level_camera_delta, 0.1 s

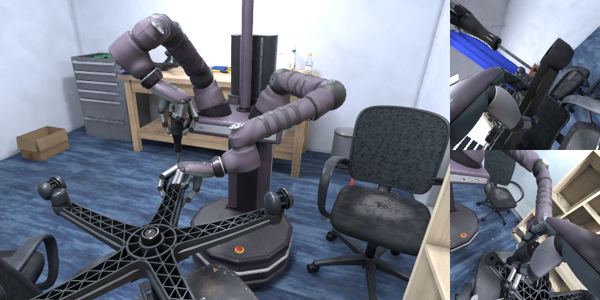R -142 300 817, 0 100 0, 100 0 7, 28, tips 13 20 139, 23 61 141, 6 63 141, -9 37 57, -23 36 52. L -157 486 741, -58 77 -28, 81 57 -10, 44, tips 15 -9 140, 24 -66 142, 6 -70 141, -9 -36 58, -23 -36 52. Camera 1370, 0 41 91, 100 0 0

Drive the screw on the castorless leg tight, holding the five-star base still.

R500503500500502500485t501525493i499487495m500487494r500500500l500500500 L500499500500500500485t500469493i498516495m499516495r500500500l500500500
